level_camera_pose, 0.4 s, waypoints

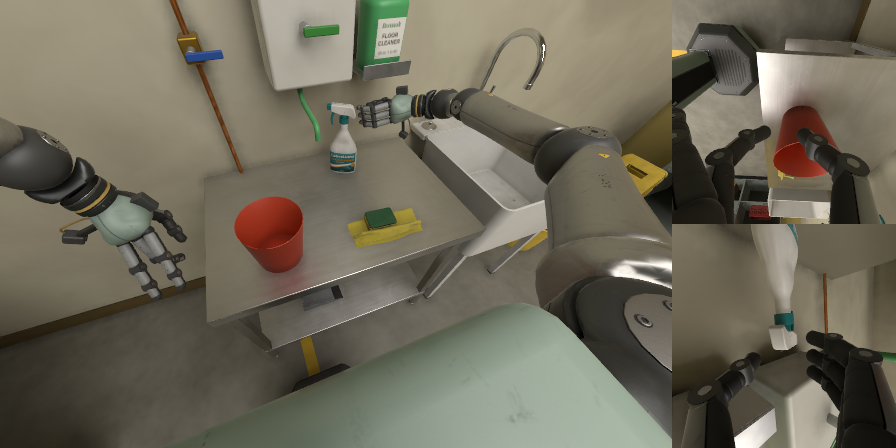R 100 365 756, -88 27 40, -42 0 -91, 52, tips 0 -36 145, 23 33 146, 0 34 146, -23 34 146. L -320 400 258, 25 96 8, -32 0 95, 29, tips 0 24 145, 23 -103 129, 0 -23 147, -23 -102 130. Camera 631, 0 79 62, 100 0 0
R525591439412527540458500409052t500500500i500500500m500500500r500500500 L420600314525596508468500595029t500500500i500500500m500500500r500500500

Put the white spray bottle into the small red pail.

R522592440412527539459500409052 Li500499500r500499500
